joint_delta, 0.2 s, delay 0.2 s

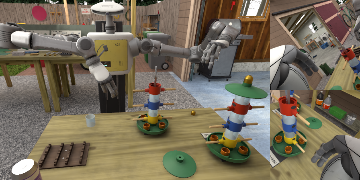R joints 92 63 -82 137 72 -56 90, 501 -34 184, -29 24 -93, 92 34 -20, 61, tips 12 12 134, 26 89 135, 7 89 136, -11 43 71. L joints 14 78 22 106 123 -69 -29, 552 434 312, 30 -40 -87, -51 70 -50, 66, tips 12 -10 134, 25 -92 136, 7 -92 135, -11 -44 72. Torso joints 573. Base. Camera 1238 -66 513, -89 19 -41, 20 98 1

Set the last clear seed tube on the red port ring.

R357626480513379645383499t500500500i500500500m500500500r500500500 L501501499499500499500501t500500500i500500500m500500500r500500499 T499 B500500500
